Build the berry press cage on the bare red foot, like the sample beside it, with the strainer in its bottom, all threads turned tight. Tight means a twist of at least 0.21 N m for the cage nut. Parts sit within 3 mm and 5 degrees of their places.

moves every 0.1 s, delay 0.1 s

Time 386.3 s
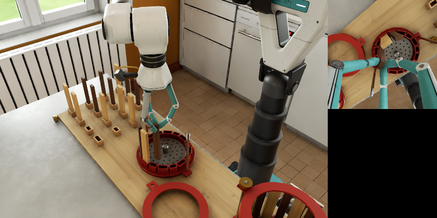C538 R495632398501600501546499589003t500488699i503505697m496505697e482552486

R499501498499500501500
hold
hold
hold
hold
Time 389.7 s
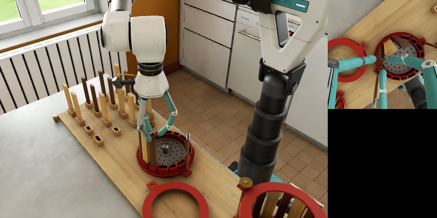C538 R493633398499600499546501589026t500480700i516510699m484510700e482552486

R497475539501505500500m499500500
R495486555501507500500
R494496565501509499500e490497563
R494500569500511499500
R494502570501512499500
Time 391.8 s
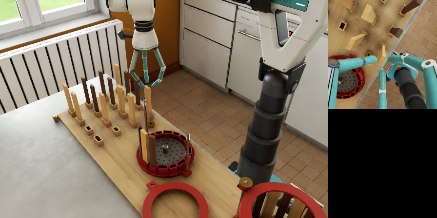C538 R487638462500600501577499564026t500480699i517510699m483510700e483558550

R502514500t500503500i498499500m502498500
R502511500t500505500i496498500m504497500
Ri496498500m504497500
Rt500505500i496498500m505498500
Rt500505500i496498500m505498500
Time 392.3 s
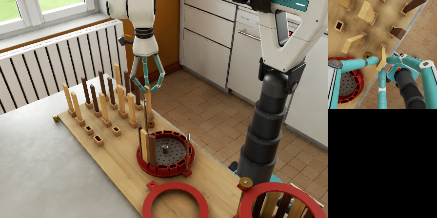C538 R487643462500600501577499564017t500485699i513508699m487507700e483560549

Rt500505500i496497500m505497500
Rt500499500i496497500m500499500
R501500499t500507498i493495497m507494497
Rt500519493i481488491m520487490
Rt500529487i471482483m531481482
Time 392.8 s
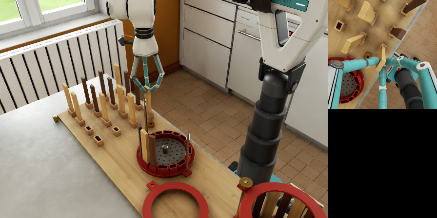C538 R486643462500600501577499564008t500487700i507506699m492506699e483560549

R502497500t500531486i473480484m528479483
R502486500i474479484m527478484
R502474499t500528488i474478485m526477484
R503462496i475477484
R505456490500499500500t500529487m526476484e501483496
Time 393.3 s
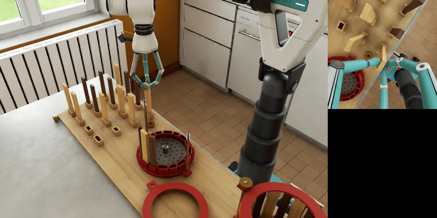C538 R486639462500600501577499564004t500489699i504506697m496506697e483559549

R509463476500494500500
R513475461500488500500
R517487447500482500500i476476484m525476484
R519494439500478500500
R521498436500474500500i476476485m524475484
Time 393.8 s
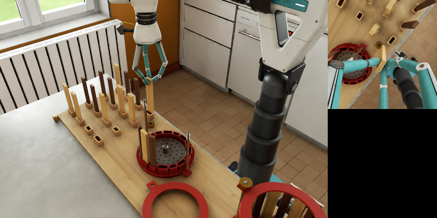C538 R490627449500600501567499574003t500489699i504505697m497505697e481552539

R522499435500472500500e494494436
R522500435500471500500e498495435
R521499435499471500500i478476485m523476485e502496436
R522499435499472500500
R521500435499475500500
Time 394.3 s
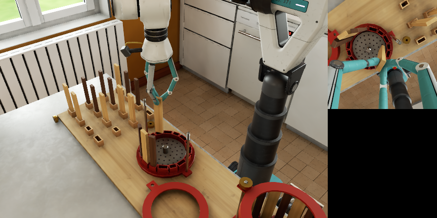C538 R498627422500600501534499594003t500488699i504505697m496505697e478549510

R516505437499480500500i479476485m522475485
R510511440499486500500
R502516451499492500500
R497517464t500531486i480476486m521475486
R496512480
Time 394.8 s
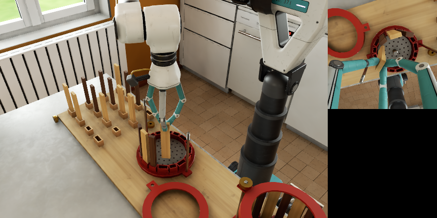C538 R502631398501600501511499599003t500488699i504504697m496504697e482552485

R498506491
Rt500532486m519475486
hold
Ri481476487
hold
R501499500500500501500i482476487m518475487
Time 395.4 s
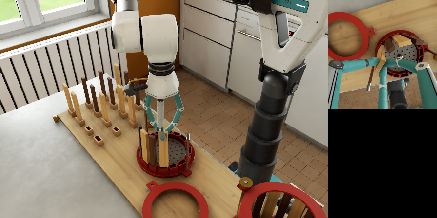C538 R500634395501600501510499599003t500487699i504504697m496504698e483554481

R499500501499501501500
R499501501
R499502501i483476488m517474487
R500503501
R501503500
R502504500
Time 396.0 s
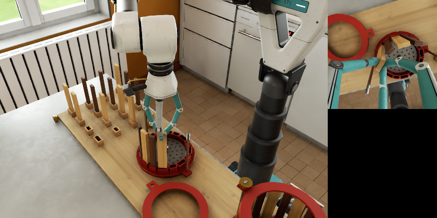C538 R499635395500600500511500599003t500487699i505503697m496503698e483554482

R502504500t500533485i484475488m516474487
R502505500
R502506500
R502507500i485475488m515474488
R502507500
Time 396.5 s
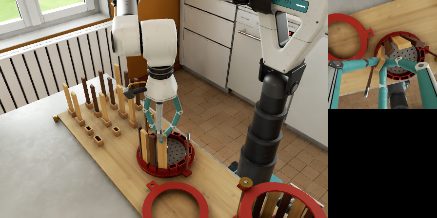C538 R499637395500600500511500599003t500487699i504503697m496503698e482556482

R502507499
R502506499
R501504500
R501502500
hold
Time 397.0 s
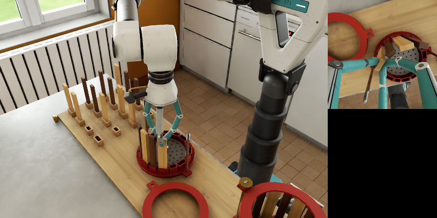C538 R500640395500600500511500599003t500486699i505503697m496503698e482557482

hold
R502499500t500528489i485484491m515483491
Rt500511496i495492497m505492497
R502498500t500499500i501500500m499500500
Rt500498500i501500500m499500500
Rt500499500i502501500m499501500
Rt500499500m498501500
R501497500t500496500i506503500m494503500
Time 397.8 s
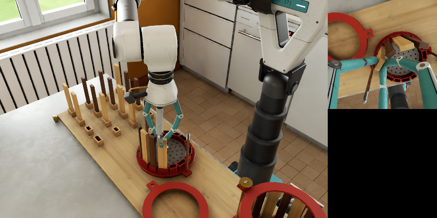C538 R500640395500600500511500599009t500483699i507505698m494505698e482557482

R501494500t500494500i509505501m489505501
R501484500i508504501m491504501
R501473501t500499500i505503501
R500465508500501500500t500501500i503501501m497501501
R497463518500503501500e497480521
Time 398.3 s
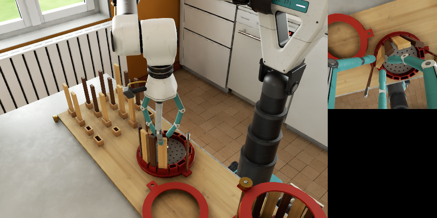C538 R499635395500600500511500599027t500478699i516510699m484510699e482555482

R492472534500506501500t500501500e493483535
R487484548500509501500
R484494559499513501500
R482499563499515501500
R482501565499517501500
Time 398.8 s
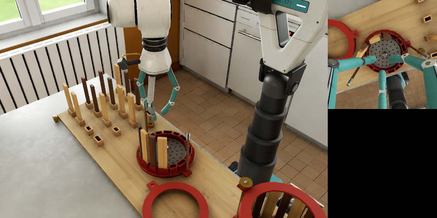C538 R494627411498600499522502597028t500479699i517510700m482510700e480549497

R483501565499519501500
R483501565499520501500
R484501565499521501500i501501500e504507571
R483501565499521502500e509506571
R483501564498521502500
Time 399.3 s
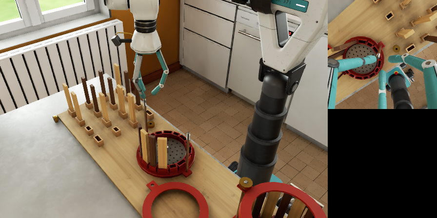C538 R487628438496600497548505588028t500479699i518510700m482510700e478551526

R483502564498521501500
R483504564498520501500
R484510562499518501500
R486518557499517501500
R489522545499514500500
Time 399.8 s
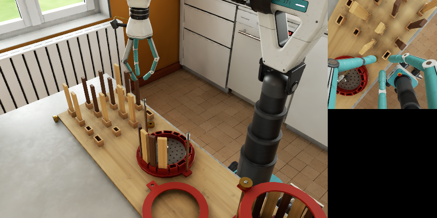C538 R479630464493600495570509571029t500479699i518511700m482510700e485557554

R492522532499512500500
R496515518
R499508508500504501500
hold
hold
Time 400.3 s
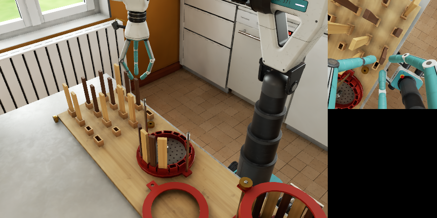C538 R476637475492600494579510561029t500479699i518511700m482510700e491563567

hold
R502504501500498500500
R502510501500496500500
R503514503
R505514504t500502500i497498500m503498500
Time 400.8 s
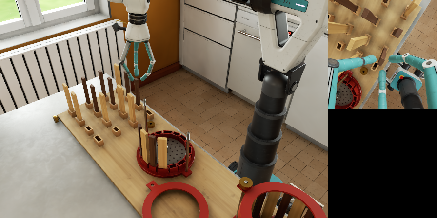C538 R476639476492600494577510563029t500479699i518511700m482510700e492564567

R509511506t500505500i496497500m505497500
R511507507i496497500m505497500
R509503506t500505500i495497500m505497500
Rt500505500i495498500m505497500
Rt500499500i495498500m505497500
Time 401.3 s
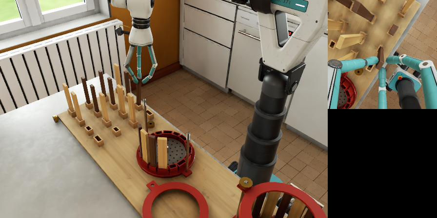C538 R479643478492600494577510564014t500484700i511507700m490506700e493566570

Rt500502499i499499499m502499499
Rt500510496i490494495m510494495
Rt500522492i477487489m523487488
Rt500532486i467481481m533481480
Ri470482483
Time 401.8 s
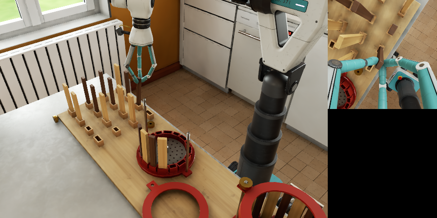C538 R479643478492600494577510564004t500485699i504503697m496503697e493566570

R502498500t500530488
R502495499m530482482
R502485500
R504471500e503493503
R506458497500499500500
R510455490500497500500
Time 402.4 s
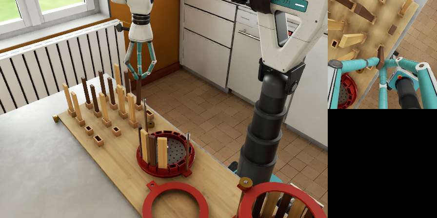C538 R479638478492600494577510564003t500487698i504504697m497504697e494565570

R514464474501492500500
R519477457502485500500
R524489443503478500500e473479445
R526496436504472499500e473479436
R527498433503468499500e477480431
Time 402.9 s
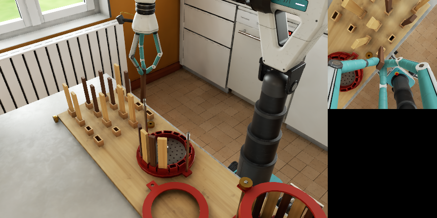C538 R485627464493600495564508576003t500487698i504504697m497504697e487558558

R528499433503465499500e481484429
R528499433503463499500e485488428
R528499433503463499500e489492428
R527499432502463499500e494495428
R527499432502464498500e498498429
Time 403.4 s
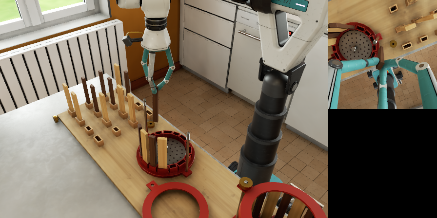C538 R496627434497600499514502599003t500487698i504504697m497504697e478550521

R527499433501466498500e503499429
R527500433501470498500
R525505434501476499500
R521509436500482499500
R515514447500489500500
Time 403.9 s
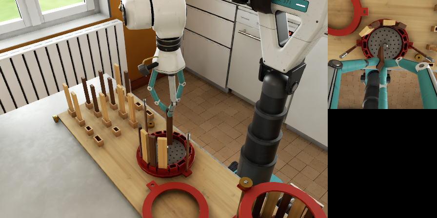C538 R505628409500600501477499597003t500487698i504504697m497504697e480549496

R508516459
R503512476
hold
R501502497
hold
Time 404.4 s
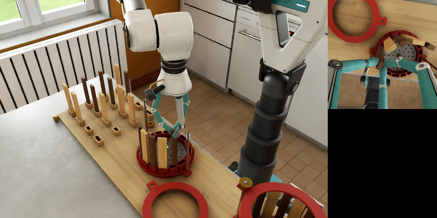C538 R507633396500600501470499595003t500487698i504504697m497504697e483553481

hold
hold
R501499499
R499500499500499501500
R499502499
R499503499
